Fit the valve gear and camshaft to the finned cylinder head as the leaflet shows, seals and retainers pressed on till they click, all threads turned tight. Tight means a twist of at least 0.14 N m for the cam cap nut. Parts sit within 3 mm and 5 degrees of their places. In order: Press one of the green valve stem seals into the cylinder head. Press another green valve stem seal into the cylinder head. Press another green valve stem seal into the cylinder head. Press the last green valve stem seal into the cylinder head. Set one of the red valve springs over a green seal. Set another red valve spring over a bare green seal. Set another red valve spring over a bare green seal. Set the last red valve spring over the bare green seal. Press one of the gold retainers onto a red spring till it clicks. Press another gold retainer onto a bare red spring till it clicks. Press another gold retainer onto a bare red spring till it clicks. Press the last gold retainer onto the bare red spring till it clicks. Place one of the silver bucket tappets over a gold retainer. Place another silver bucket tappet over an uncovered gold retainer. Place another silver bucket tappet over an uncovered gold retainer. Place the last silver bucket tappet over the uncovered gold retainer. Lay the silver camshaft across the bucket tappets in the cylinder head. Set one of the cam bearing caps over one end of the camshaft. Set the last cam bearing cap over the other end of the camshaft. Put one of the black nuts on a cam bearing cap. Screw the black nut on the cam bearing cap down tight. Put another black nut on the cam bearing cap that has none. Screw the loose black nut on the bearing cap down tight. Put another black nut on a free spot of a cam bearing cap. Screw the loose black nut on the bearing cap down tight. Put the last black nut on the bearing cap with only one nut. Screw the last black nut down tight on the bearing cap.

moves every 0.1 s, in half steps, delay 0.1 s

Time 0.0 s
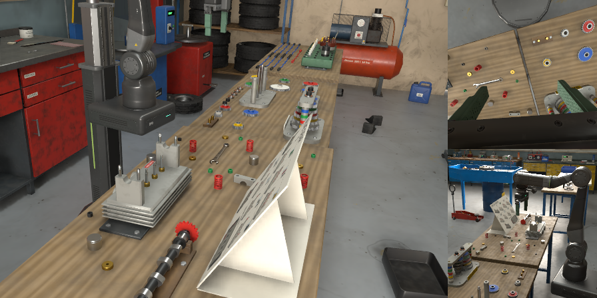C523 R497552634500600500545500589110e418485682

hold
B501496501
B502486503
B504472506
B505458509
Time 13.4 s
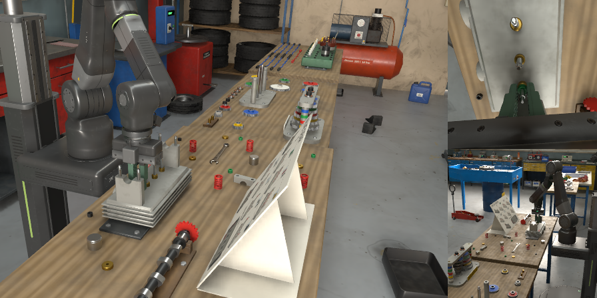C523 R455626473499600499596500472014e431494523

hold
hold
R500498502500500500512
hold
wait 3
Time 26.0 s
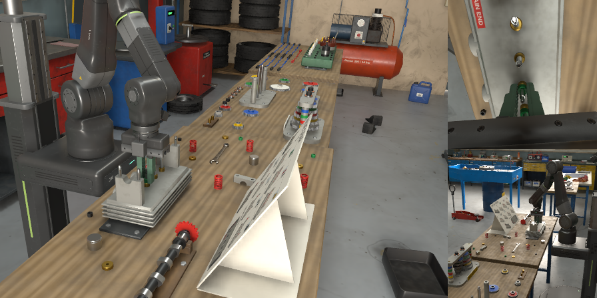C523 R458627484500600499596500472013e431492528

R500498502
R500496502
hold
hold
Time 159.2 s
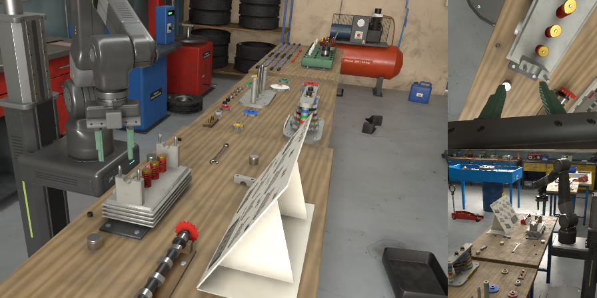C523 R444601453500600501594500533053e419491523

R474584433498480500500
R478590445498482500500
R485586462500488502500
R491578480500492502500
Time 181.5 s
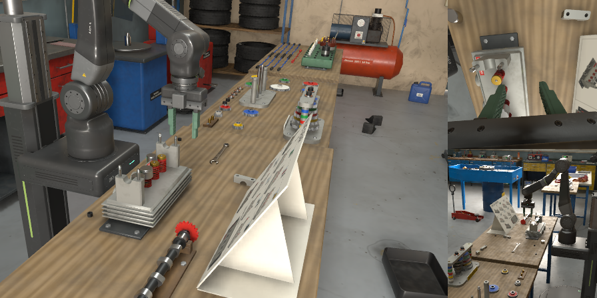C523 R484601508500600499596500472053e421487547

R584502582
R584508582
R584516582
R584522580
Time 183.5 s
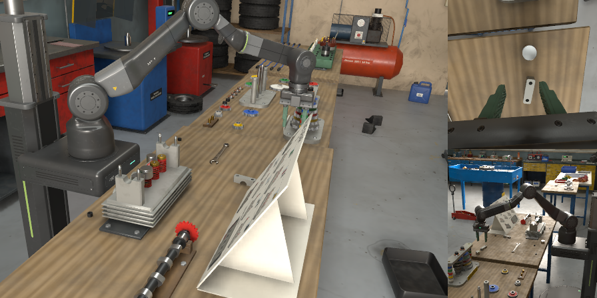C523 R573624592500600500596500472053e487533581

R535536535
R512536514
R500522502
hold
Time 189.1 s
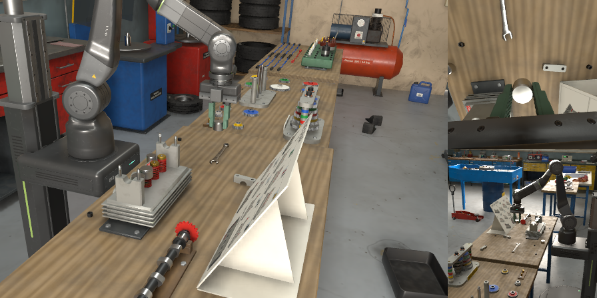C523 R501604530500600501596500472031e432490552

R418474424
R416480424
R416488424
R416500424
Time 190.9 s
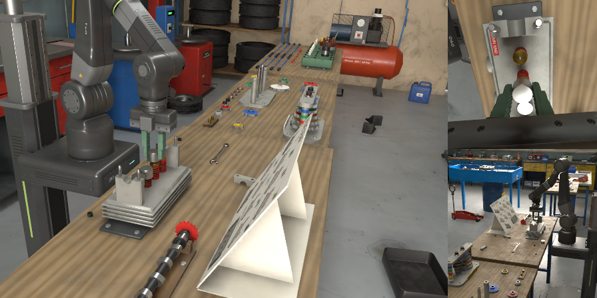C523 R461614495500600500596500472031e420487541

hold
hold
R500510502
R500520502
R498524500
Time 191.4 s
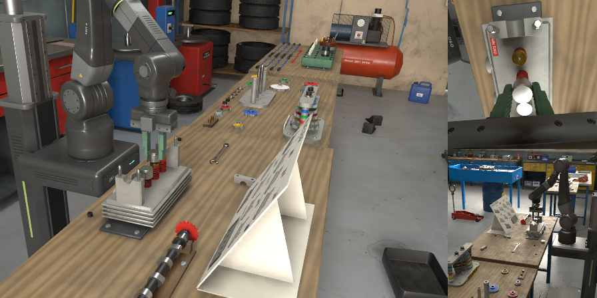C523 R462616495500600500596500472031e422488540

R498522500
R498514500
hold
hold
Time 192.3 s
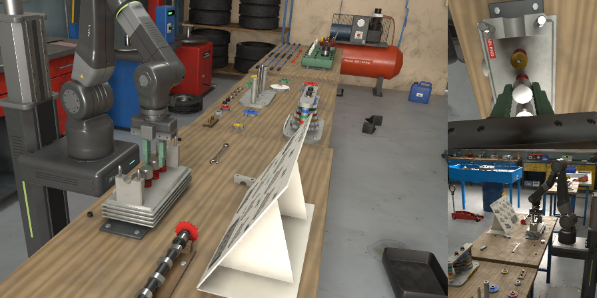C523 R462620495500600500596500472031e425489538

hold
hold
R500500500
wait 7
R500500500500500500512
hold
hold
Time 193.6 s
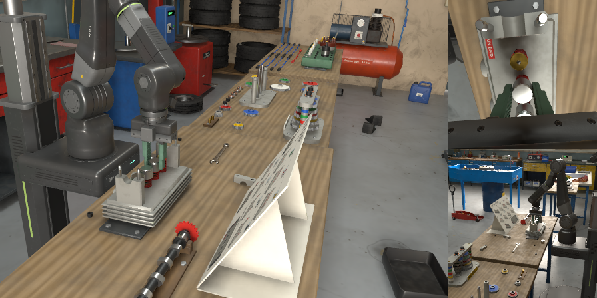C523 R462621495500600500596500472031e425489538

hold
hold
R498498502
hold
hold
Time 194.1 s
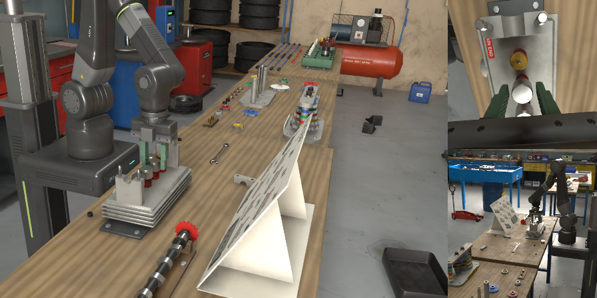C523 R461621495500600500596500472043e425489538

hold
R500488502
R500474502
R500458502
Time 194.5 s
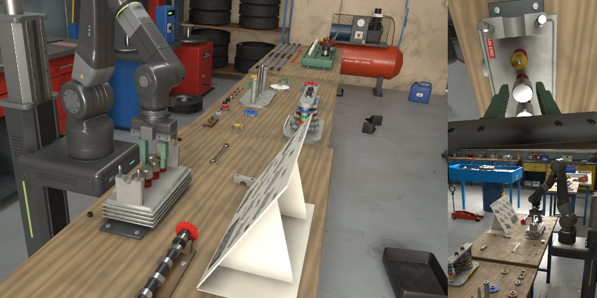C523 R462620495500600500596500472043e425489538

R498450500
R500454500
R500468500
R500484502
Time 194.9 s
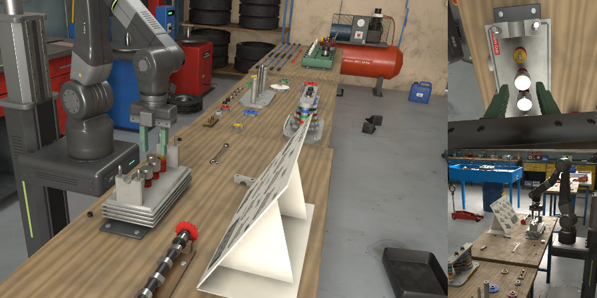C523 R462610495500600500596500472043e416487543

hold
hold
hold
B498496500
B491486501
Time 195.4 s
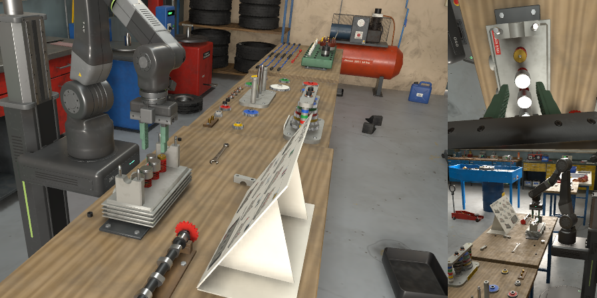C523 R462609495500600500596500472043e416486544

B482473502
R494498496 B475463503
B474460502
B478466502
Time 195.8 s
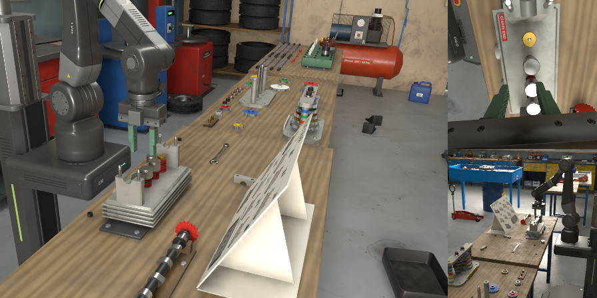C523 R453609488500600500596500472043e407486536

B486478501
hold
hold
hold
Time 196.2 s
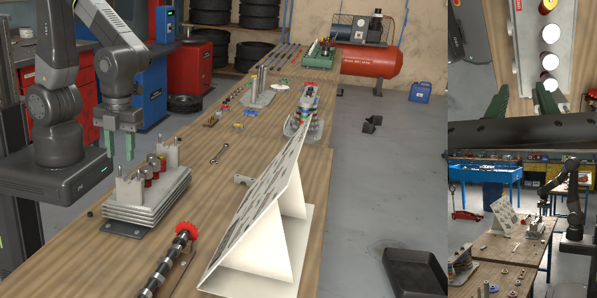C523 R443609480500600500596500472043e398486529

hold
hold
hold
hold
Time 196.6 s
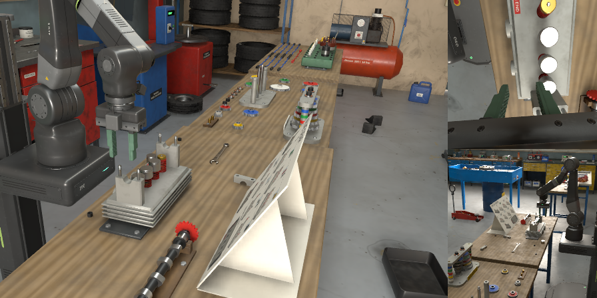C523 R444609481500600500596500472043e398486529

R500480502
R500460508500500500510
R501458540
R504468574
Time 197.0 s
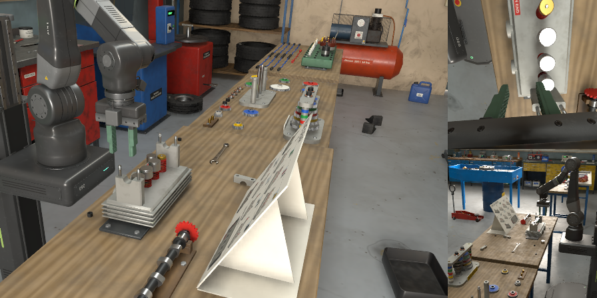C523 R444605481500600500596500472043e395486531

R507480600
R509492610
R509502614
R509508614
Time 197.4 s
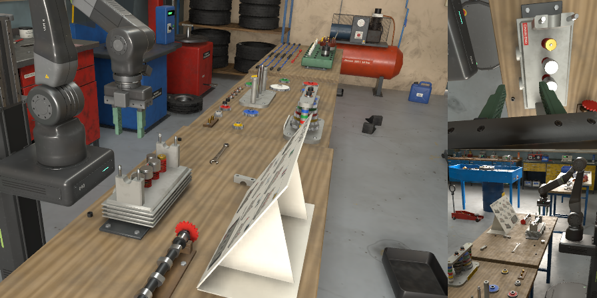C523 R446600500500600500596500472053e384485538

R509518612
R509528610
R509544604
R509556598
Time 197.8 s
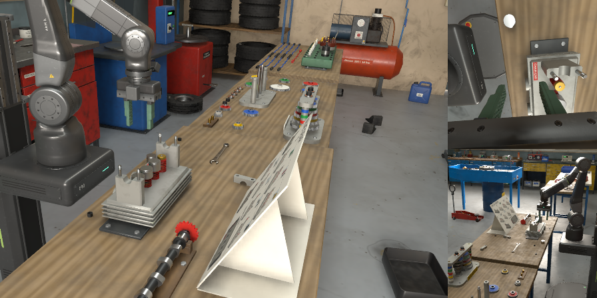C523 R448604523500600499596500472053e379485538

R509568592
R508576584
R506576570
R504570554
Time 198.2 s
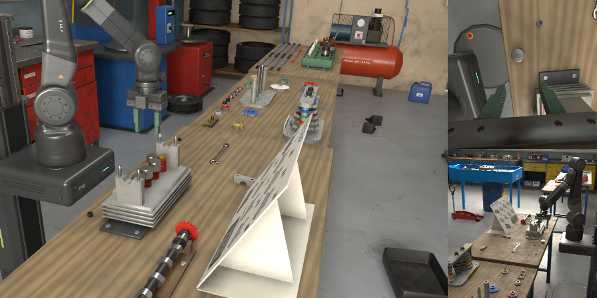C523 R450617543500600499596500472053e393486541

R503560532
R500548512
R500526500
hold
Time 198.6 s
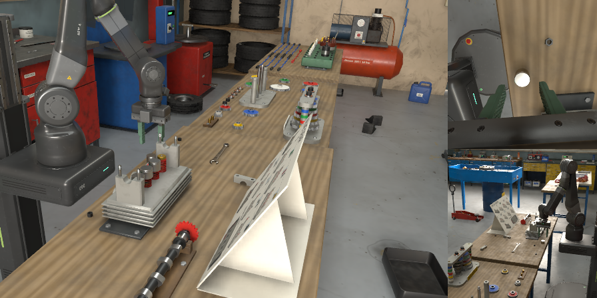C523 R450630550500600500596500472053e409489550

hold
hold
R498516500
R498530500
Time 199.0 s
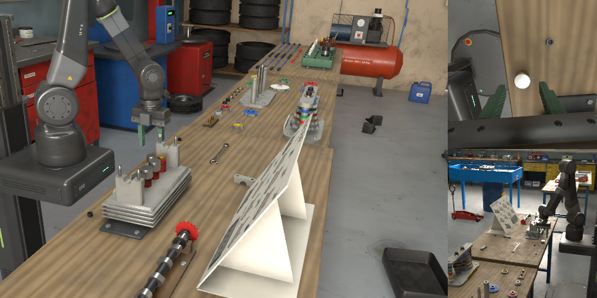C523 R450631550500600500596500472053e410489550

R500538500
R500538500
R498536500
R498528500
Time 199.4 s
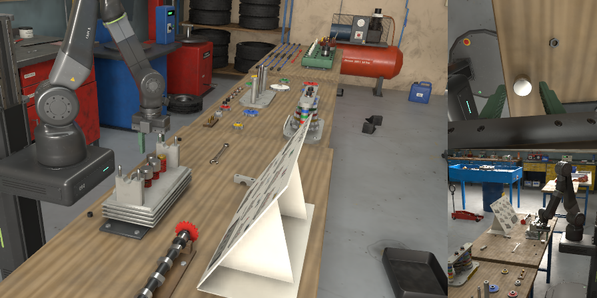C523 R450639550500600500596500472053e420493554

R500516498
hold
hold
R498500500500502500460
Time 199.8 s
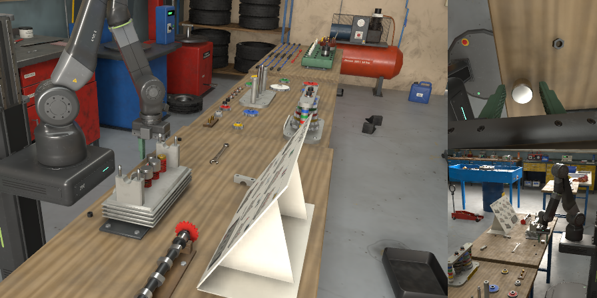C523 R450643550500600500596500472053e425495557

R498500500500502500460
R498500500500500500460
R500498498500500500460
hold
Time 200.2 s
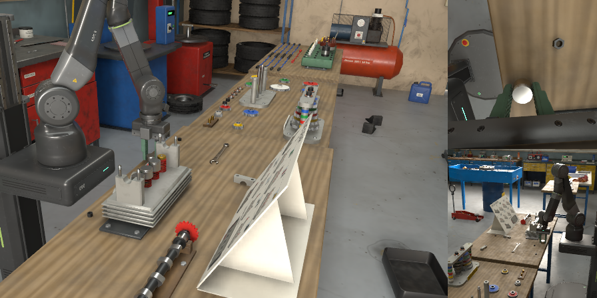C523 R450643550500600500596500472031e425495557

hold
hold
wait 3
R498480500
R500456498
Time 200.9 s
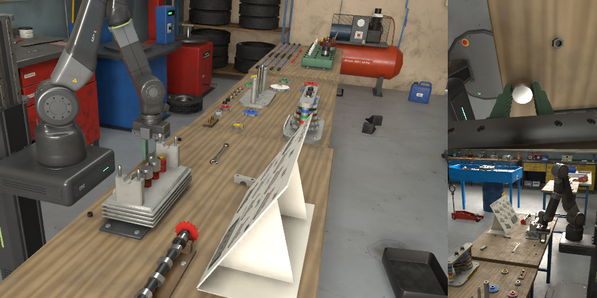C523 R450641550499600500596501472031e423494556

R502430488
R507412476
R511406460
R516406447
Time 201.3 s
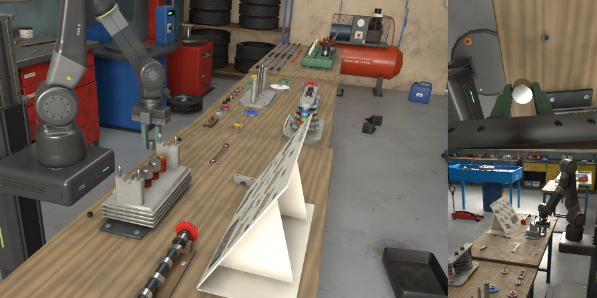C523 R451627547500600500596500472031e409488548

R520408439
R522410437
R522416433
R524422427
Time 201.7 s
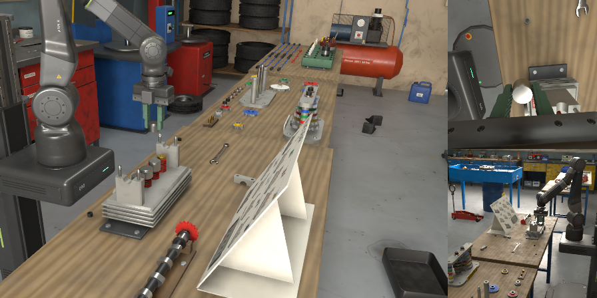C523 R455607534500600501596500472031e390485539

R530438415
R531464407
R531506409498500500500
R530542419
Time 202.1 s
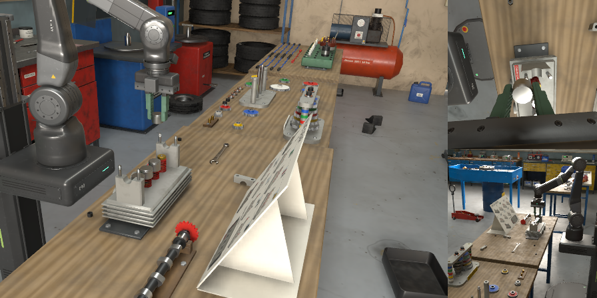C523 R462597514500600501596500471031e390485537

R520566445
R511572472
R504564490
R500548498
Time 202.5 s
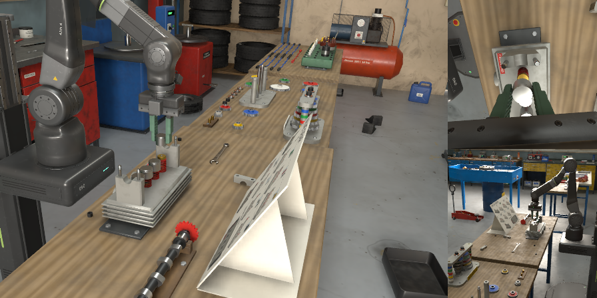C523 R465609506500600500596500472031e402487535

R498526500
hold
hold
hold
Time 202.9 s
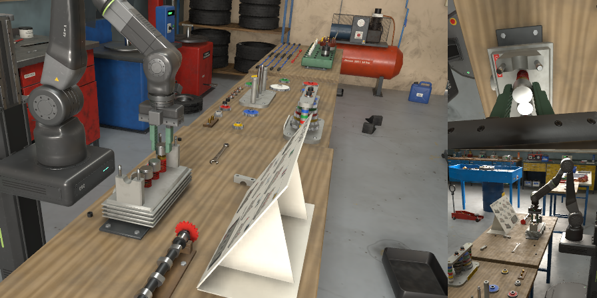C523 R465614506500600500596500472031e408488533

R500510502
R500520502
R500524500
R498522500
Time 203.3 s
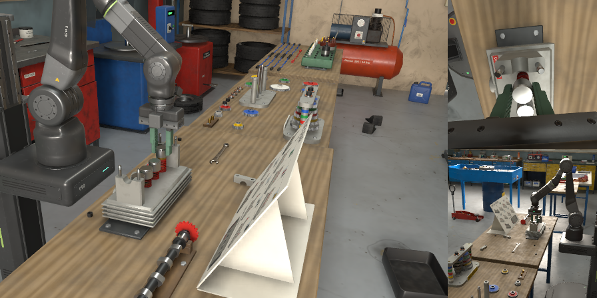C523 R465618506500600500596500472031e411489533

R498512500
hold
R500500500
hold
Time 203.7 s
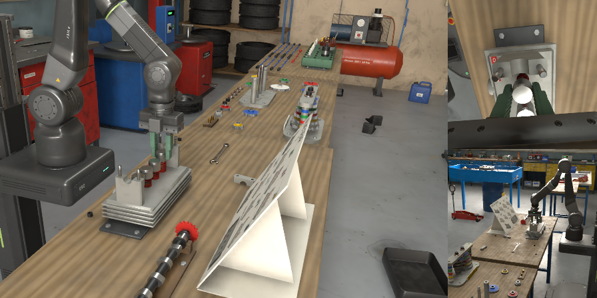C523 R465619506500600500596500472031e412489533

hold
R498506500
R498512500
R498510500
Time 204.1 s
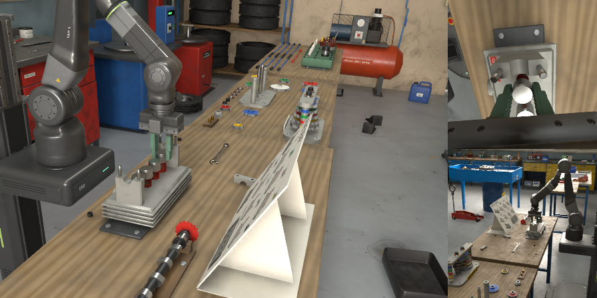C523 R465621506500600500596500472031e413489533

hold
hold
R498500500500500500512
hold
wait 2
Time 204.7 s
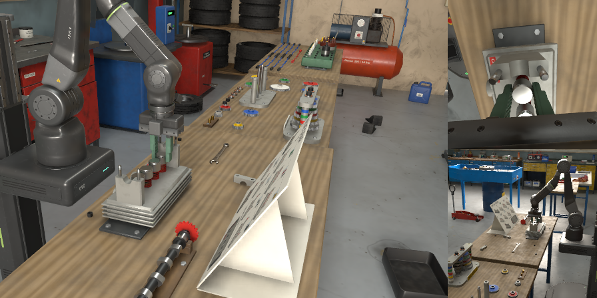C523 R465621506500600500596500472031e414490532

hold
hold
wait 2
R500478500
R500456496500500500495
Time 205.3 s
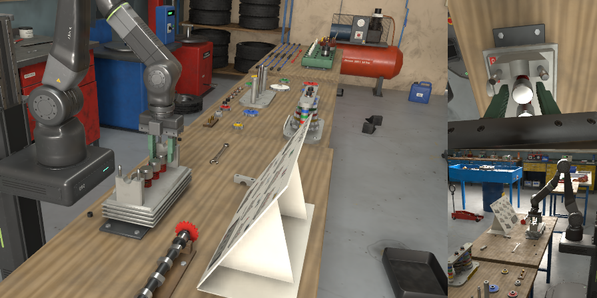C523 R465621506500600500596500472043e414490532

R503442470
R508438440
R511446412
R513458398
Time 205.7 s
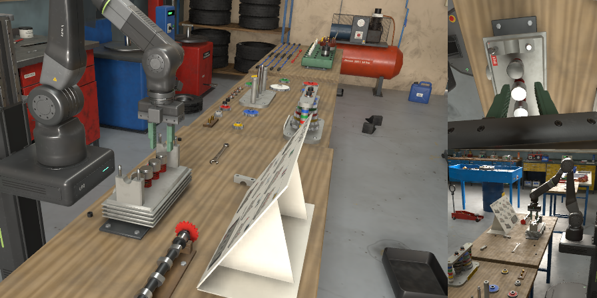C523 R466609498500600500596500472038e407488532

R513468392
R513472390
R515480388
R515490388
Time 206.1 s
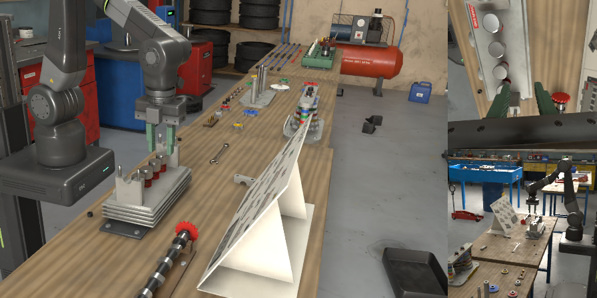C523 R469602474500600501596500472038e410489524

R515502388
R515512388
R513522390
R513528390
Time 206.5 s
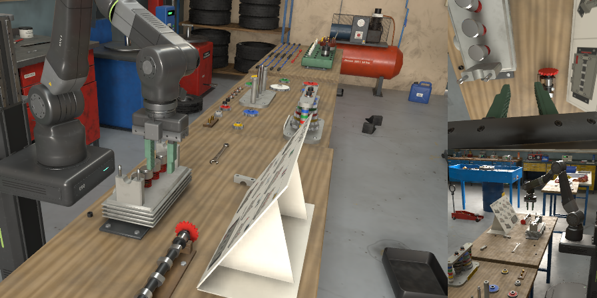C523 R472604447500600501596500472038e422497508

R513532392
R513536394
R513538396
R513540398
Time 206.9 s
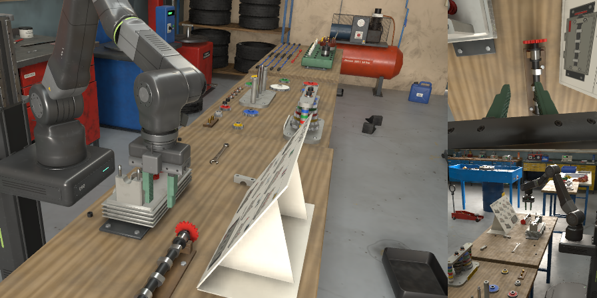C523 R475611427500600501596501472038e429505495

R511542410
R510544426
R505544458498498500500
R502540484
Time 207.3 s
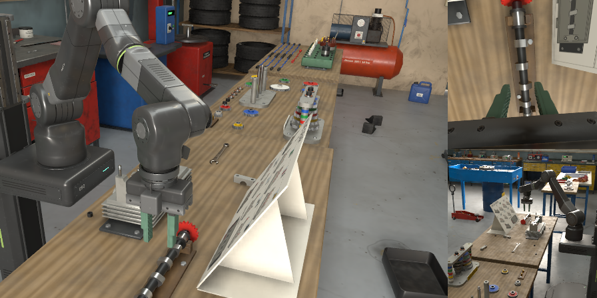C523 R477620408500600501596501472038e435518480

R498522500
R498506502500500498500
hold
hold
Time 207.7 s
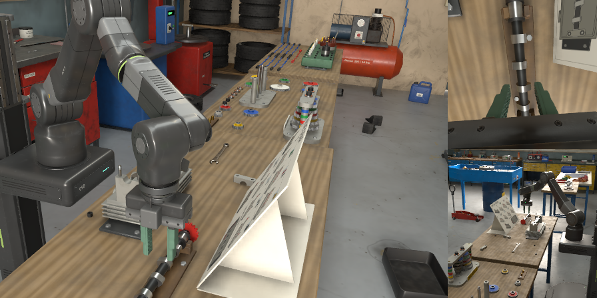C523 R477625407500600500596500472038e437521478

hold
hold
R498498506
hold
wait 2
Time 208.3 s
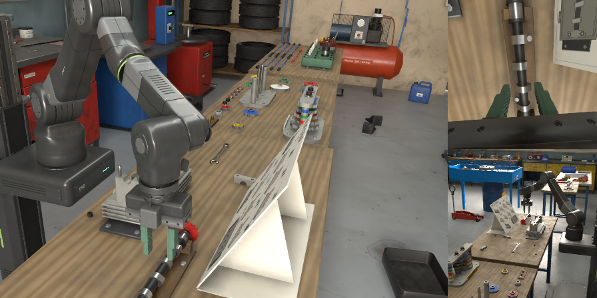C523 R477625408500600500596500472038e437521478

R498514506498500492500
R496534508496502486500
R496544508496502486500
R500544506496500490500
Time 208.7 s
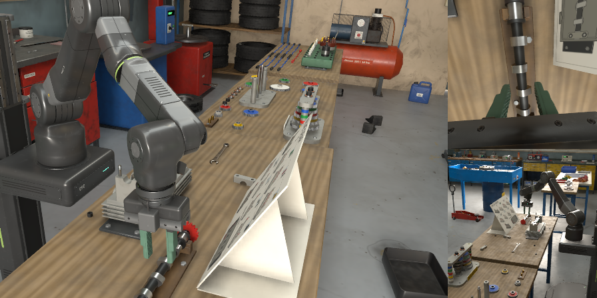C523 R477628408505600499596495472038e436520478

R502540504
R502534502
R502520502
hold
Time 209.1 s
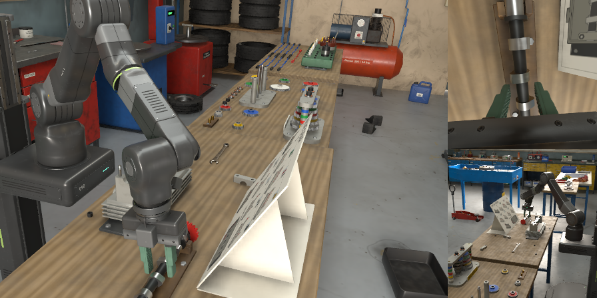C523 R478637409509600497596490472038e437523476

hold
R498498502500500500462
R498498502
hold
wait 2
